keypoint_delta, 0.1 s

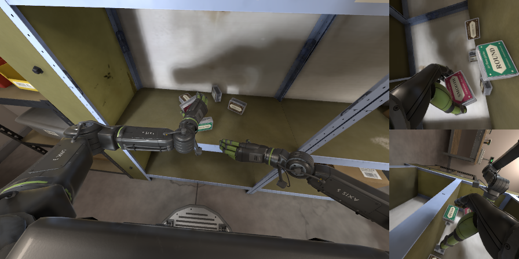R 170 486 298, -21 47 86, -97 2 -24, 96, tips 15 -13 123, 21 106 124, 4 106 125, -12 107 122, -28 104 102. L -13 405 445, -38 36 85, -83 27 -49, 83, tips 15 1 125, 21 -96 126, 4 -97 125, -13 -95 121, -27 -93 108. Camera 542, 0 79 61, 100 0 0

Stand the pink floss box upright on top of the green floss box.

R500500500t500499500i500500500m500500500r500500500l500500500 L516509485519472528507495496t499484501i500508501m500504500r501504500l500500500
